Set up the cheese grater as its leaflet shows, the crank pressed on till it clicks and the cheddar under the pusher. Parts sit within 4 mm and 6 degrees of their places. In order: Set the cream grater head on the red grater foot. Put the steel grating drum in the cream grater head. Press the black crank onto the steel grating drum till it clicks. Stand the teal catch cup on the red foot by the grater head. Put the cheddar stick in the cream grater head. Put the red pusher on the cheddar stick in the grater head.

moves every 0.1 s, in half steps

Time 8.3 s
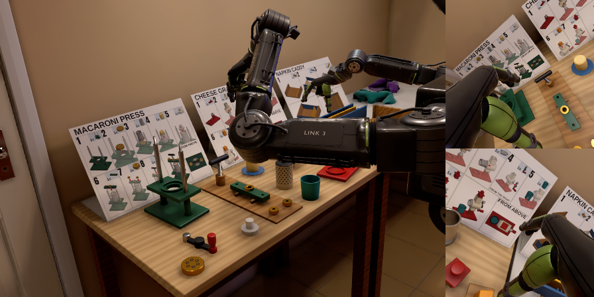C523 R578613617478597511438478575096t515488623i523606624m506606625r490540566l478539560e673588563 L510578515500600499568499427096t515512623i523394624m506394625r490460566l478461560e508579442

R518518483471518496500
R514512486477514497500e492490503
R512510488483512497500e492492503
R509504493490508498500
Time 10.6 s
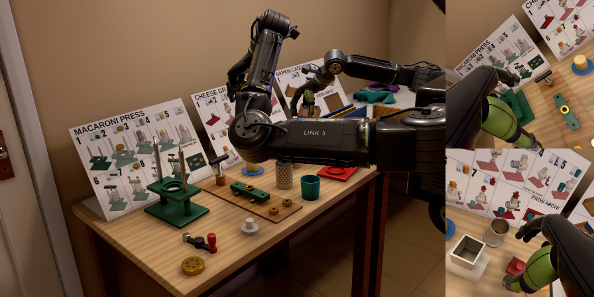C523 R557614588482598489450501587061t515511625i524584625m506588625r490540565l479539559e655587564 L510578515500600499568499427096t515512623i523394624m506394625r490460566l478461560e508579442

R427494430t500498500i500502500m500498500r500500501e434498492
R439504443r500500501l500500501
R462516461
R483522482
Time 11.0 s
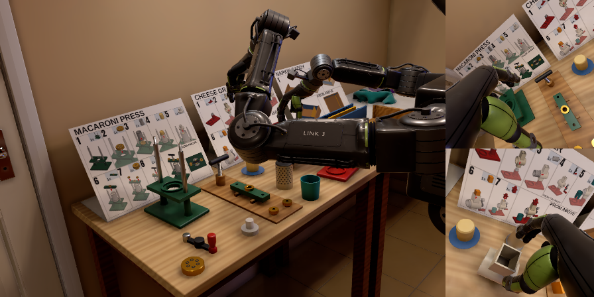C523 R546616578483598489450501587066t515507625i524587625m506587625r490540566l479539560e643587562 L509578515500600499568499427096t515512623i523394624m506394625r490460566l478461560e508579442

R497516494
R502504498
hold
hold
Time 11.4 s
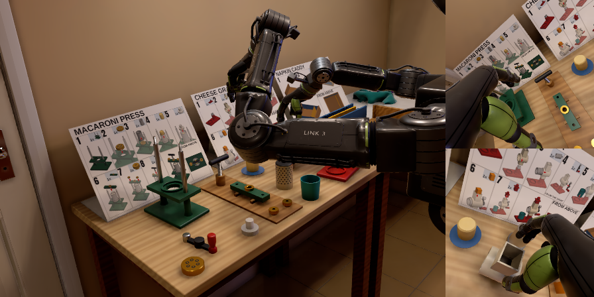C523 R546617578483598489450501587066t515506625i524587625m506587625r490540566l479539560e643588562 L510578515500600499568499427096t515512623i523394624m506394625r490460566l478461560e508579442

R496508499500498502500t500505500i500495500m500495500
R492518501501498504500
R494526501i500495500m500495500
R500528500t500504500i500495500m500495500
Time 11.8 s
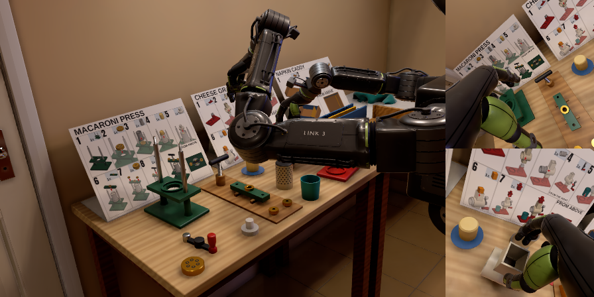C523 R544622578481598489449500586056t515511625i524582625m506582625r490540566l479539560e643590562 L510578515500600499568499427096t515512623i523394624m506394625r490460566l478461560e508579442

R502526498t500504500i500495500m500495500
R502516498t500504500i500495500m500495500
R502510498t500504500i500495500m500495500
R502504500t500504500i500495500m500495500
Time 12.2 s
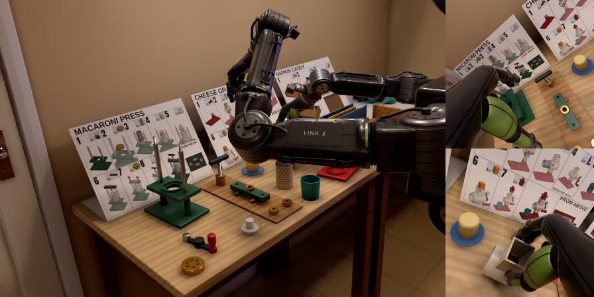C523 R544626578481598489449500586046t515515625i524576625m506576625r490540566l479539560e643593561 L510578515500600499568499427096t515512623i523394624m506394625r490460566l478461560e508579442

Rt500504500i500495500m500495500
Rt500504500i500495500m500495500
Rt500500499i500495500m500498500
Rt500509498i499496499m500496498r500500499l500500499
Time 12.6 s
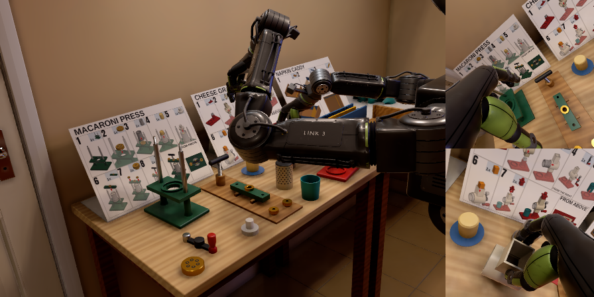C523 R544626578481598489449500586040t515517624i524571626m506572626r490540566l479539560e643593561 L510578515500600499568499427096t515512623i523394624m506394625r490460566l478461560e508579442

Rt501520496i499493498m500492497r500500497l500500497
Rt502528493i499489497m500489496l501500497
Rr500500497
Ri499487497m500487496r500500497l501501498
R502494498l500500498
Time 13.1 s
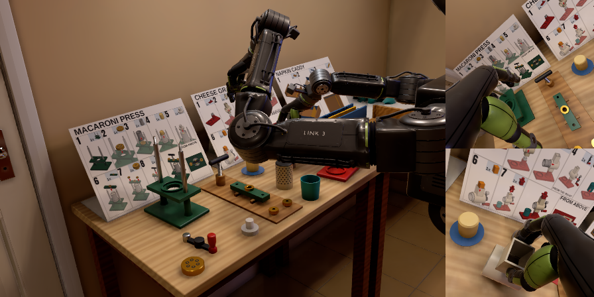C523 R544626578481598489449500586036t515520624i524571625m506571625r490540562l479540556e643593561 L510578515500600499568499427096t515512623i523394624m506394625r490460566l478461560e508579442

R502482498r500500497l500500498
R504466497r500500497l500500498
R519450495500494500500
R539438492500488500500t503526494r500501497l500501498
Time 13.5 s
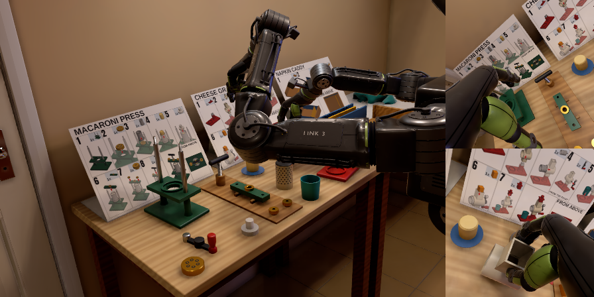C523 R545622578481598489449500586036t515520624i524571625m507572625r491540559l479540554e644591562 L510578515500600499568499427096t515512623i523394624m506394625r490460566l478461560e508579442

R563436490500486500500e559474513
R581440488500484500500e577472512
R591446486500482500500t503526493i498487497r499501499l500501499
R591448486500482498500
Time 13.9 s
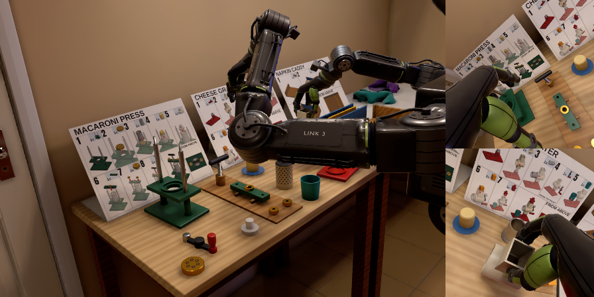C523 R562608576482598487438499579036t515520624i524571625m507571625r490541557l478541552e660585565 L510578515500600499568499427096t515512623i523394624m506394625r490460566l478461560e508579442

R591448486500482498500
R591448486498480498500r500502499
R589450484498482498500
R585456485498484498500
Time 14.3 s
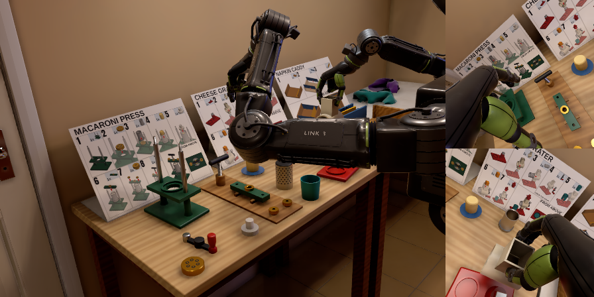C523 R582598573485598485428499570036t516520624i524571625m507571625r490543556l478542551e678581563 L510578515500600499568499427096t515512623i523394624m506394625r490460566l478461560e508579442

R569480487500486500500
R549504490500488500500
R525522494498492498500
R508526497498496498500
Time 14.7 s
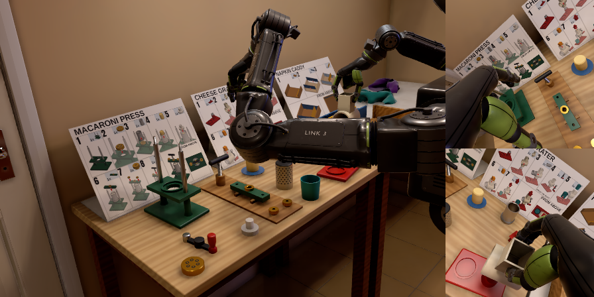C523 R593597572486598484423499563036t516520624i524571625m507571625r490543556l478542551e690581560 L510578515500600499568499427096t515512623i523394624m506394625r490460566l478461560e508579442

R501518496
hold
hold
hold
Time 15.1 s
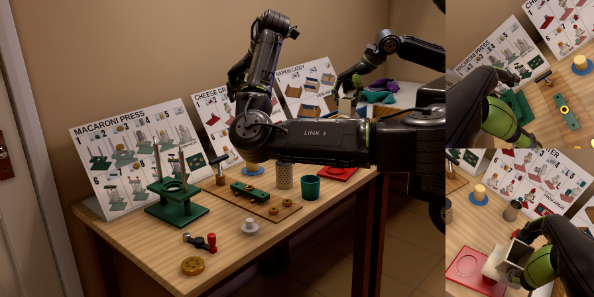C523 R593600571487598483422500563036t516520624i524571625m507571625r490543556l478542551e691582559 L510578515500600499568499427096t515512623i523394624m506394625r490460566l478461560e508579442

R500496498
R500500498502498500500
R502506498504496497500
R501508496
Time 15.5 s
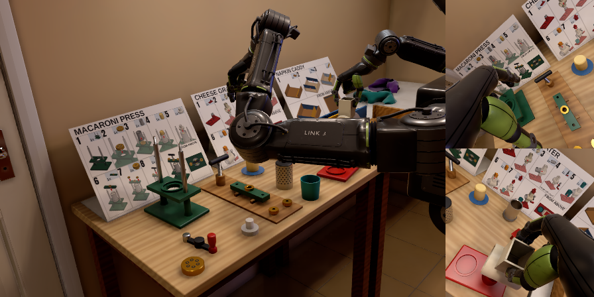C523 R594601572487598484421500562036t516520624i524571625m507571625r490543556l478542551e691582559 L510578515500600499568499427096t515512623i523394624m506394625r490460566l478461560e508579442

R501508496
R502508498
R500508498
R499508496
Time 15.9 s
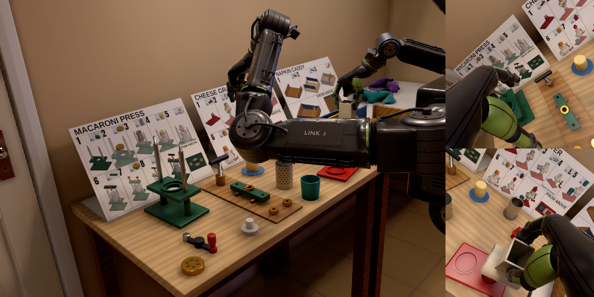C523 R594604572488598485421500562036t516520624i524571625m507571625r490543556l478542551e691583559 L510578515500600499568499427096t515512623i523394624m506394625r490460566l478461560e508579442

R499508496
R500508498
R500508498
R499508496
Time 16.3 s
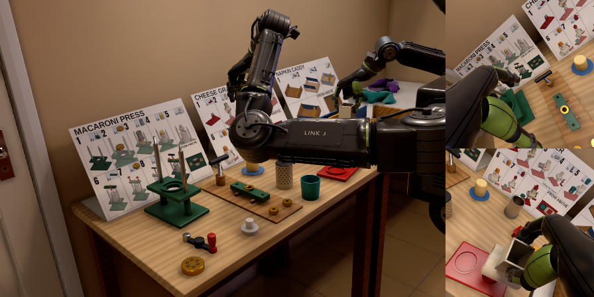C523 R594606572488598485421500562036t516520624i524571625m507571625r490543556l478542551e692583559 L510578515500600499568499427096t515512623i523394624m506394625r490460566l478461560e508579442

R501508496
R501508496
R500506498
R500504498
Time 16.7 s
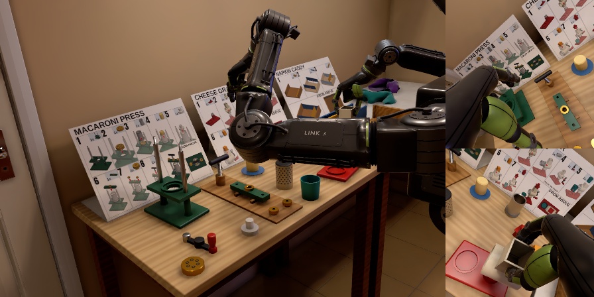C523 R594608571488598485421500562036t516520624i524571625m507571625r490543556l478542551e693584558 L510578515500600499568499427096t515512623i523394624m506394625r490460566l478461560e508579442

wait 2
Rt501517496i499491498m499491497
R500496498t500504500i500498500m500498500
Rt500498500i500502500m500501500
Rt500497500i500504500m500504500
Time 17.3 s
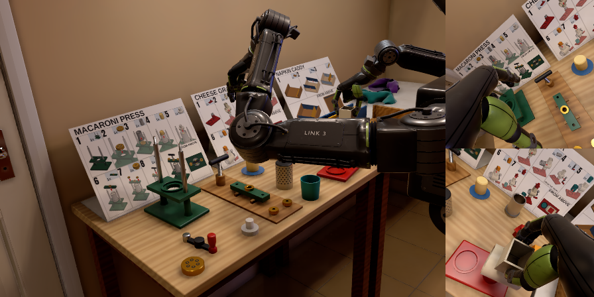C523 R594609572488598485421500562040t516517625i524573625m507573626r490543556l478542551e693584558 L510578515500600499568499427096t515512623i523394624m506394625r490460566l478461560e508579442

Rt500495500i500507500m500507500r500499501l500500501
R499494496t500483500i500518500m500519500r500498504
R499480496t500480500i500521500m500522500r500499503l501498505
R499464496m500516499r500499506l500499503e491486505
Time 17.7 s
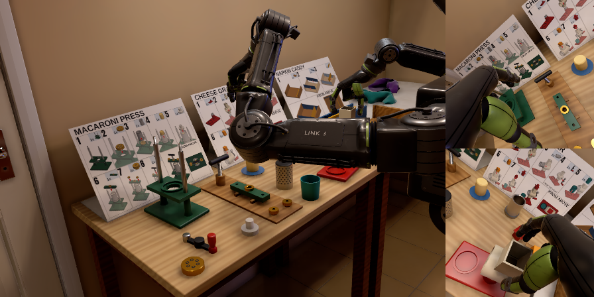C523 R594606571488598485421500562079t516500625i524593626m507594626r490542559l479540554e692584558 L510578515500600499568499427096t515512623i523394624m506394625r490460566l478461560e508579442

R493448495500502500500t500494499l501497504e481482509
R482442489500506500500l501498503e466486513
R456456476502512500500r500500502e441486521
R430482464502514500500r500500502
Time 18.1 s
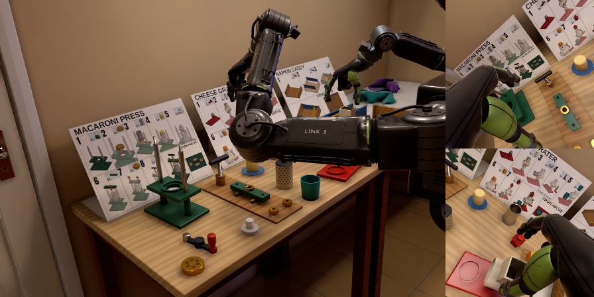C523 R587597568487598486425500566085t515497624i524596625m507597625r490541564l479538558e685580561 L510578515500600499568499427096t515512623i523394624m506394625r490460566l478461560e508578442

R414506455502516500500r500500502l500501501
R410524451502518500500
R410540451502518500500r500499501l500501501
R412546453502518500500
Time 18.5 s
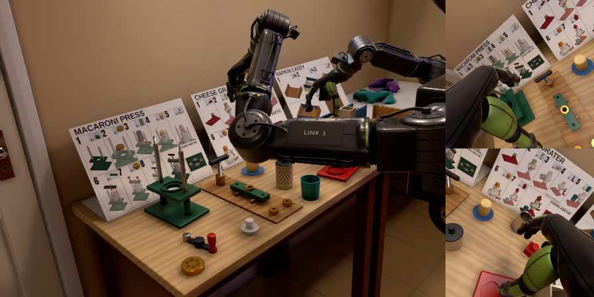C523 R568603558486598488434500575085t515497624i524597625m507597625r490540566l479539559e664582565 L510578515500600499568499427096t515512623i523394624m506394625r490460566l478461560e508579442

R414552455502518500500l500500501
R416554454502516502500e405520488
R416552454502516502500e404520480
R416550454502518500500e401520473
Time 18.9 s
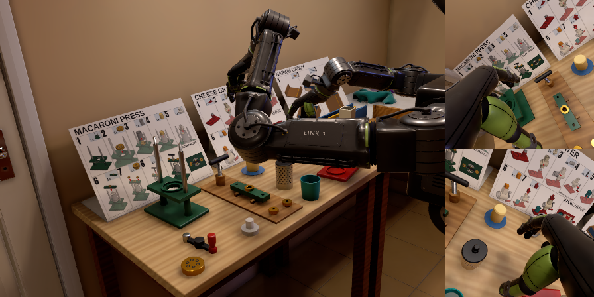C523 R549615548485598490444500583085t515497624i524597625m507597625r490540566l479539560e642587562 L510578515500600499568499427096t515512623i523394624m506394625r490460566l478461560e508579442

R421546458500516500500e408518468
R431542462500514500500
R456532474502510502500
R479522485
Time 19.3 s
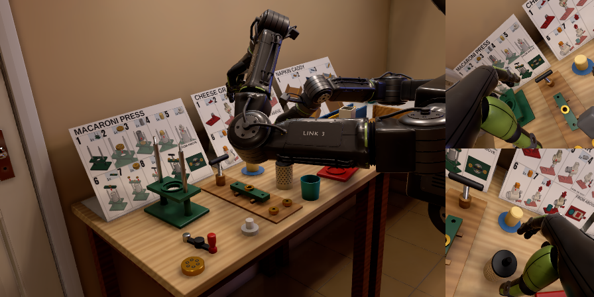C523 R536624542485599492452500588085t515497624i524597625m507597625r490540566l479539560e626591555 L509578515500600499568499427096t515512623i523394624m506394625r490460566l478461560e508579442

R495510495500502502500
hold
hold
hold
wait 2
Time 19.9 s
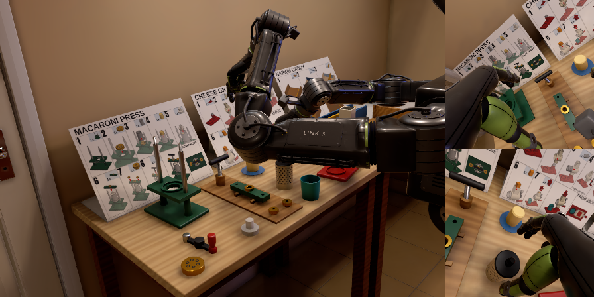C523 R535625541484598492453500588085t515497624i524597625m507597625r490540566l479539560e625592555 L509578515500600499568499427096t515512623i523394624m506394625r490460566l478461560e508579442

R504498499
R504498501
hold
hold
hold
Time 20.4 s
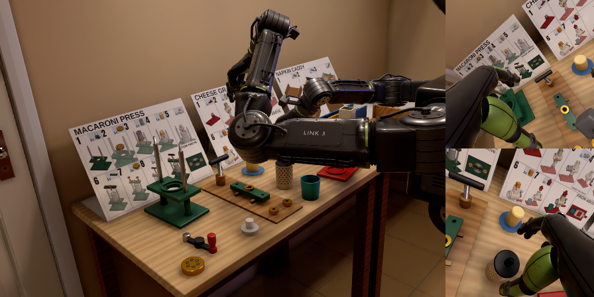C523 R536625542484598492453500588085t515497624i524597625m507597625r490540566l479539560e625592555 L510578515500600499568499427096t515512623i523394624m506394625r490460566l478461560e508579442

R502516498500500498500t500507500i500495500m500494500
R504536497
R504550497t499507500i500495500m500494500
R504552499t499506500i500495500m500495500
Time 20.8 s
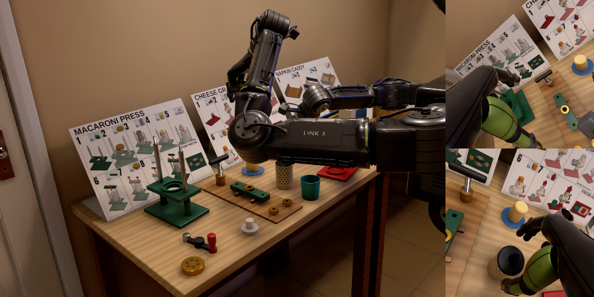C523 R536632541485599492453500588073t515504624i524592625m507591625r490540566l479539560e626595554 L509578515500600499568499427096t515512623i523394624m506394625r490460566l478461560e508579442

R502544500t500506500i500495500m500495500
R502532500t500506500i500495500m500495500e502510498
R502516498t500505500i500495500m500495500
R504506499t500505500i500495500m500495500
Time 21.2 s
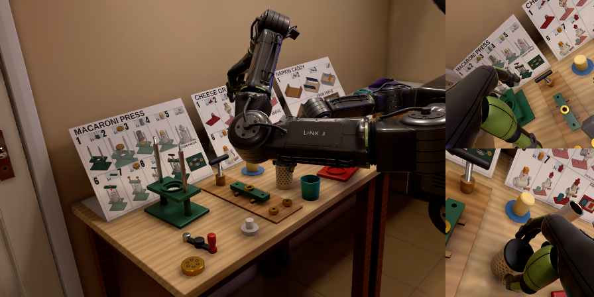C523 R536640541485599492453500588061t515510624i524586625m507586625r490540566l479539560e626598553 L510578515500600499568499427096t515512623i523394624m506394625r490460566l478461560e508579442

Rt500504500i500495500m500495500
Rt500504500i500495500m500495500
Rt500504500i500495500m500495500
Rt500500501i500499500m500500501
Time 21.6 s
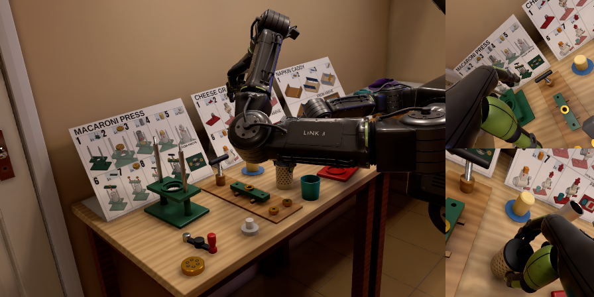C523 R536640542485599492453500588051t515514625i524580626m507580626r490540566l479539560e627599554 L510578515500600499568499427096t515512623i523394624m506394625r490460566l478461560e508579442

Rt501512499i499495499m500496499r500500499l500500499
Rt502524496i499490499m499490498r500500497l501500497
Rt503532492i499485498m499485496
Rt502530492r500500497l501501497
R502496500t502532492i498482497m500483496r500500497l501500497 L502496500t500495501i500507501m500505500
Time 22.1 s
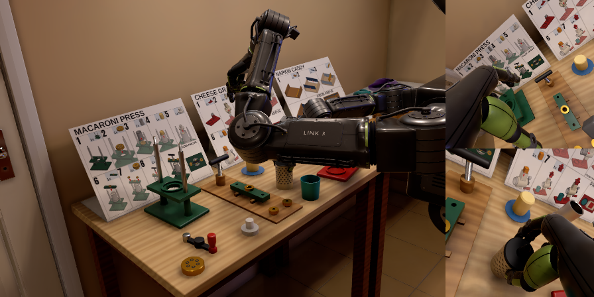C523 R536640541485599492453500588047t515517624i524579625m506579625r490540563l479539556e627599554 L510578515500600499568499427096t515512623i523394624m506394625r490460566l478461560e508579442

R500484500r500500497l500500498 L506490501505496493500e497492494
R500468500498500500500r500500497l500500498 L511482504510492486500t500495501m500505500e494484489
R505458503486502504500 L517478507515490479500t500495501m500501500e494484489
R509454509473502508500t503532491r500501497l500501498e511492508 L522478511518488475500t500488502i500505501m500505500r500500498l501500498e496488488
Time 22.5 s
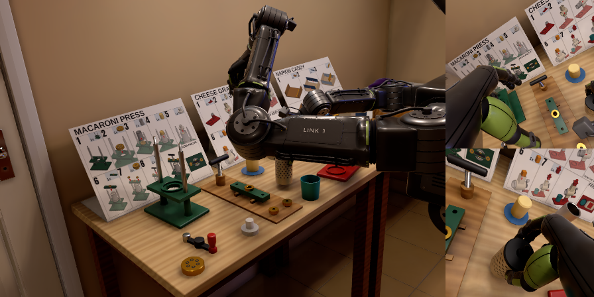C523 R536635542484598488453503588047t515516625i524579625m506578625r491540559l479539554e627596554 L512575516509599507571498430090t515506624i523402625m506399625r490460566l478461560e507576440

R513456516465502509500e535498517 L526488514520486473500t500496501i500502500m500502500r500500499l501500499e492496487
R517460522465502509500e537498517 L531500517520484473500t500492501i500504501m500505500r500500498l500500498e494506487
R520462527465502509500r499501499l500501499e541498516 L531510517520484473500t500505499i501497500m501500500r500500501l500500501e496522488
R523470529465502509500 L526518514520486473500
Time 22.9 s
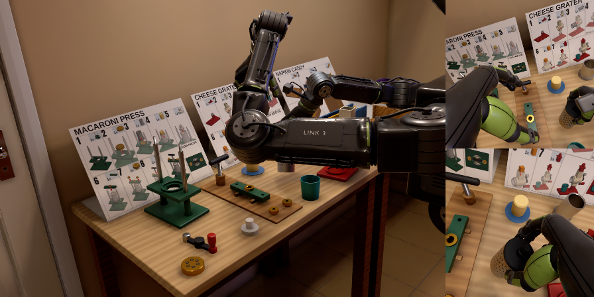C523 R539625546477589460454526585047t515517624i524579625m506578625r490541557l478541552e635596558 L519575521529592526579492439082t515500625i524403626m506403625r490460565l479461559e506577438

R525472533465504511500 L526522512522486472500i500497499m500498500
R525472533465504511500t502532491r500502499l500501499 L526524512522486472500t500503499
R525474533465502509500 L524526512520486473500
R525474531465502509500 L522528513520484473500
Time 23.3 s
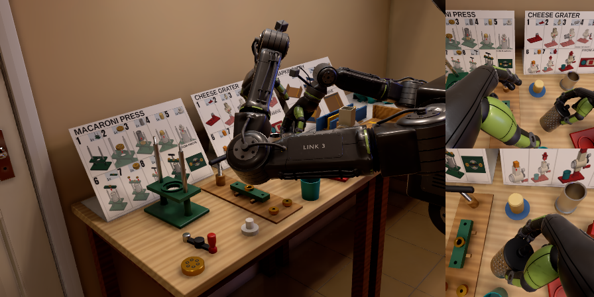C523 R544619553470573439453544576047t515517624i524579625m506579625r490543556l478542551e644598560 L524581525543579543583485446088t515505624i523402625m506402625r490460566l479461560e506588435

R525476531465502509500 L522530511520484473500
R525476531465502509500 L522530511520486473500
R527476530465504509500 L524530510520486473500
R527474528465504509500 L524530510520486473500
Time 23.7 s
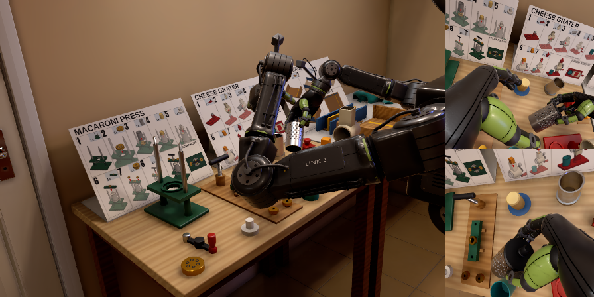C523 R549613559464553423451559564047t514517624i524579625m506579625r490543556l478542551e649600561 L529587529551562560584475452088t515505624i523401625m506402625r490460566l479461560e508600432

R525474529465502511500 L524532510520486473500
R525476529467502511500 L522532513522486472500
R525476529467502509500 L522530513522486472500
R522476527467502509500 L524530510520486473500e526556484
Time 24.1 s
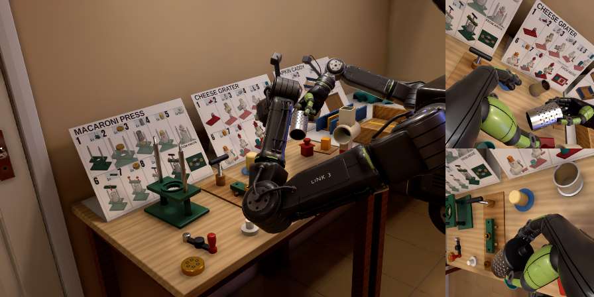C523 R554607566460529413447570548047t514517624i524579625m506579625r490543556l478542551e652601560 L534594533555540574583465457088t515505624i523401625m506402625r490460566l479461560e512613429

R517480522471502509500 L524530510520484473500
R514486514479502505500 L524532510520484473500
L524532512520486473500
R502494500496500501500 L524530512520486473500
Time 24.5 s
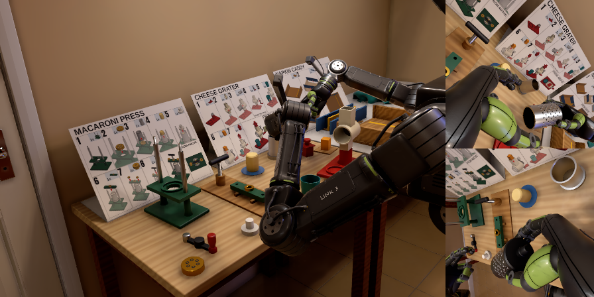C523 R556604569458516411445574539047t514517624i524579625m506579625r490543556l478542551e652602560 L539600536552517584580455460088t515505624i523401625m506402625r490460566l479461560e521626426

L524530512522484472500
L524530512522484472500
L524530514520486473500
L523530515520486473500e573552499
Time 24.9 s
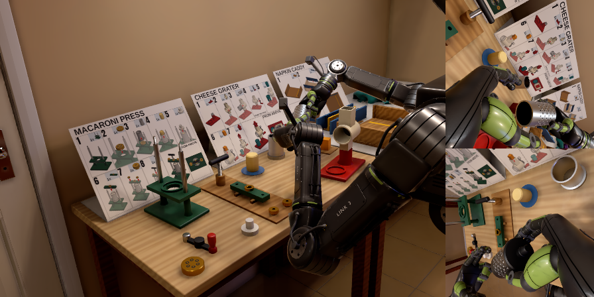C523 R556604569458515410445574538047t514517624i524579625m506579625r490543556l478542551e651602560 L543606540545497589575447460088t515505624i523401625m506402625r490460566l479461560e535640425

L523528517520484473500e581550502
L525526518520484473500e586544507
L521516517515488479500e573530511
L514506514510492486500
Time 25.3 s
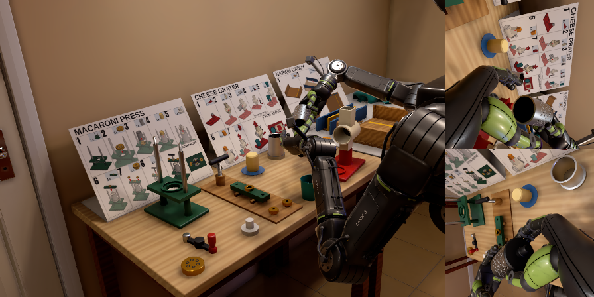C523 R556604569458515410445574538047t514517624i524579625m506579625r490543556l478542551e651602560 L548611544533477592568439460088t515505624i523401625m506402625r490460566l479461560e551649427

L505500509
R499498496
hold
hold
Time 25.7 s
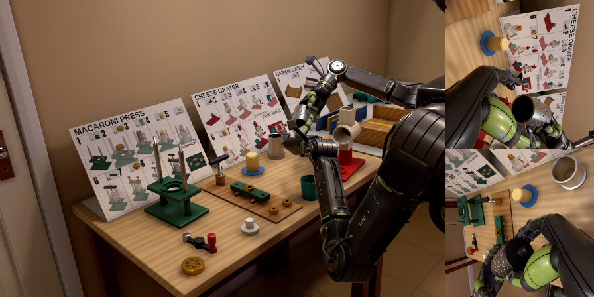C523 R556604569458515410445574538047t514517624i524579625m506579625r490543556l478542551e651602560 L549611546531474592567438460088t515505624i523401625m506402625r490460566l479461560e555650428

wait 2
L499496496
R499498496 L499494494
hold
R499496496
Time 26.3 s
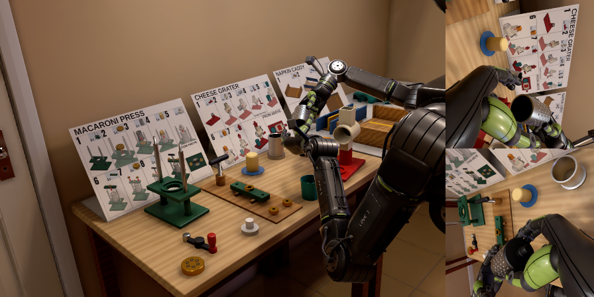C523 R556604569458515410445574538047t514517624i524579625m506579625r490543556l478542551e651602560 L549611545531474592567438460088t515505624i523401625m506402625r490460566l479461560e555649428

R499496496
hold
Rt504532491m500484495 L503504506t500494500i500506500m500505500
L509514521502498500500
L513512534t500494500i500505500m500505500
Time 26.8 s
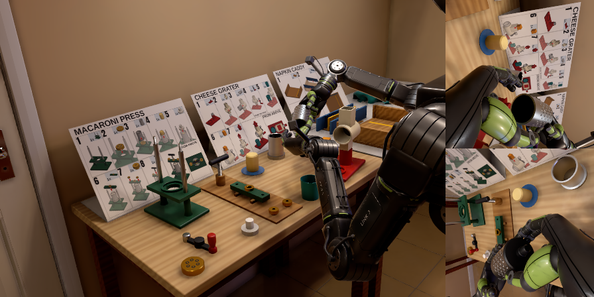C523 R556604569458515410445574538047t515517624i524579625m506579625r490543556l478542551e651602560 L550613549530474592568438460078t515499624i523407625m506406625r490460566l479461560e557650429

L514500538502498500500t500494500i500506500m500505500
L511488533t500494500i500506500m500505500
L508488523t500494500i500506500m500505500
L506492513t500495500i500505500m500505500
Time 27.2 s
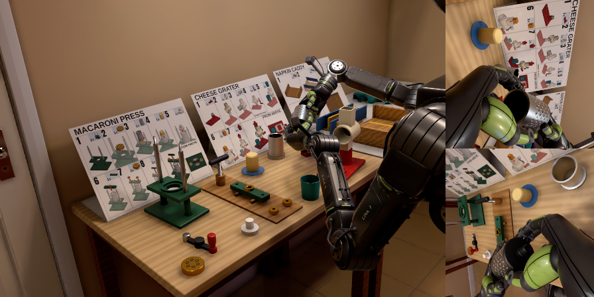C523 R556604569458515410445574538047t515517624i524579625m506579625r490543556l478542551e651602560 L552611556530473592568439460064t515493624i523414625m506412625r490460566l479461560e560649436

L503496506t500495500i500505500m500505500
L502496502t500495500i500505500m500505500
Lt500495500i500505500m500505500e492498503
Lt500496500i500505500m500505500
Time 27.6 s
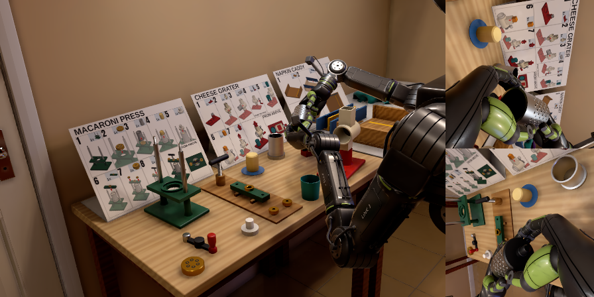C523 R556604569458515410445574538047t515517624i524579625m506578625r490543556l478542551e651602560 L552611557529473592568438460052t515487624i523420625m506418625r490460566l479461560e560648438

Lt500496500i500505500m500505500
Lt500501500i501500500m500502500
Lt501487499i500506500m500506499r500500499l500500499
Lt502472494i499513498m500512497r500500497l500500497
Lt503462488i498519496m500518494l501500497
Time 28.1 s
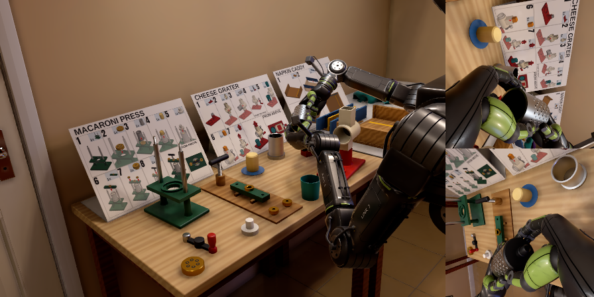C523 R556604569458515410445574538047t515517624i524579625m506578625r490543556l478542551e651602560 L552611557529473592568438460047t515483624i524422625m506420625r490460564l479461558e560648438

Lt503464489r500500497
Lt503462488i498521495m500521494r500500497l501499498
Ll500500498
Rt501517497i499491499m500492498 Lr500500497l500500498
R502496500t501500500i500499500m500499500 Lr500500497l500500498
Rt500498500i500502500m500502500
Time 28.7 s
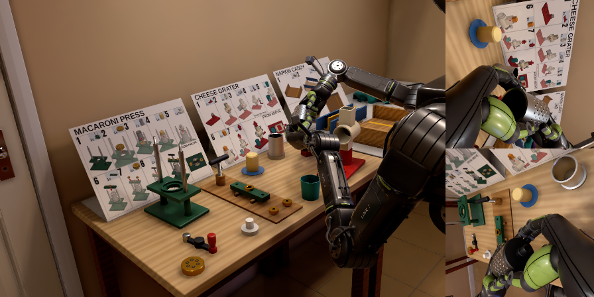C523 R556604569458515410445574538049t515515624i524579626m506579625r490543556l478542551e651602560 L552611557530473592568438460046t515483624i524423625m507421625r490460559l479460554e560648438

Rt500496500i500504500m500504500 Lm499520494r500499498l500499498
Rt500489500i500510500m500510500r500499502l500499501
Rt500485500i500515500m500516500r500497503l501497503
R503496504t500490500i500509500m500511500r500498506l500499504 L499496496500500500500r499499498l500499499
